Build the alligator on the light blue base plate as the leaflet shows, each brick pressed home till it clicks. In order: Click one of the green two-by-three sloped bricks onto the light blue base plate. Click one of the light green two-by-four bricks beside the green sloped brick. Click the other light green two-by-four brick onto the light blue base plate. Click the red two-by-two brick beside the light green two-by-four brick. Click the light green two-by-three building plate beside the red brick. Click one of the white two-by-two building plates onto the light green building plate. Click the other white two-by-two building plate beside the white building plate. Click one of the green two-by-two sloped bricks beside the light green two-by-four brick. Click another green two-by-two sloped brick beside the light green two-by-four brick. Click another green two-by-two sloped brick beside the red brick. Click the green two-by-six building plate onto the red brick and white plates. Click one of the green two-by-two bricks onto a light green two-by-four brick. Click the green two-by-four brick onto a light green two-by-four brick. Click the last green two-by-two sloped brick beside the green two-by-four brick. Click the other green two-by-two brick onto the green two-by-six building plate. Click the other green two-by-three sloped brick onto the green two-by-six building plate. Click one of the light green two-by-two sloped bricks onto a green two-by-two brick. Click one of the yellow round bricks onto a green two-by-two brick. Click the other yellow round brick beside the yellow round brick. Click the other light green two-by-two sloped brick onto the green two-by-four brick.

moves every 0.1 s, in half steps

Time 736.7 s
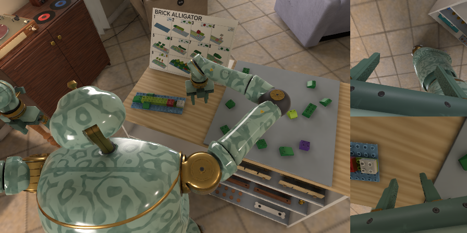C555 R508701404500600501599500511044e560644357 L354668359501600500600499495110e316610296

R612500482499484497500
R612500482498484499500
R615500482498484499500
R613498481501484498500
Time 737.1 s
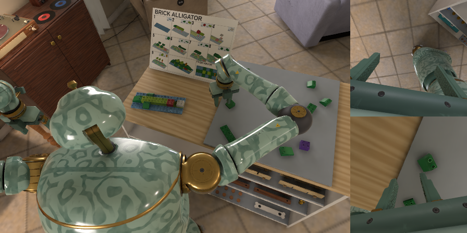C555 R533701400500600500597500523044e570645341 L354668359501600500600499495110e316610296

R612498482501484498500
R612500482499484497500
R613500483499484497500
R612500482498484499500
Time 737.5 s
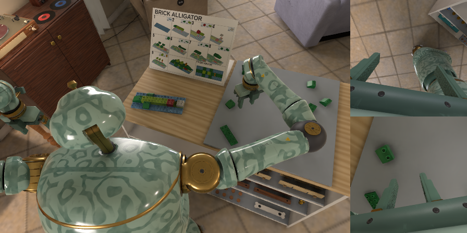C555 R557701396500600500594500535044e576647328 L354668359501600500600499495110e316609296

R612500482498484499500
R611498484501486498500
R607498482501486498500
R602498483499486497500
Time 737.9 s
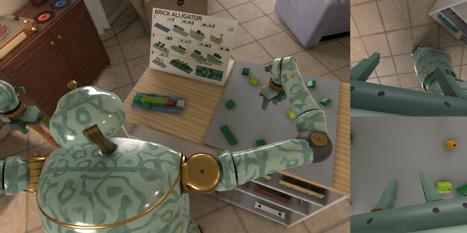C555 R580701392499600500589500545044e577648321 L354668359501600500600499495110e316609296

R588500488499486497500
R573500489501490498500
R554500491501492498500
R538498494
